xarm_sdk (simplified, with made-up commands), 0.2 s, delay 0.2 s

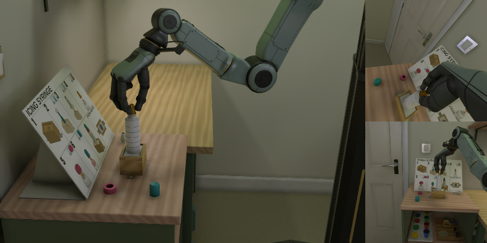R 559 336 199, 0 0 -100, 69 72 0, 14, tips 20 38 149, 31 71 150, 8 71 150, -14 51 67. Camera 100 1519 703, 23 -89 -40, -97 -26 1
arm.set_servo_cartesian([559.1, 336.4, 198.8, 180.0, 0.2, 136.3])
arm.set_gripper_position(104)
arm.move_thumb(19.6, 37.9, 148.7)
arm.move_index(31.0, 71.0, 149.7)
arm.move_middle(8.3, 71.1, 149.8)
arm.move_ring(-13.5, 51.3, 67.5)

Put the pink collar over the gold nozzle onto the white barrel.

arm.set_servo_cartesian([565.3, 374.3, 233.4, 180.1, 0.1, 136.9])
arm.set_gripper_position(322)
arm.move_thumb(19.5, 22.8, 148.7)
arm.move_index(30.9, 87.6, 149.6)
arm.move_middle(8.3, 88.1, 149.7)
arm.move_ring(-13.5, 48.4, 77.0)
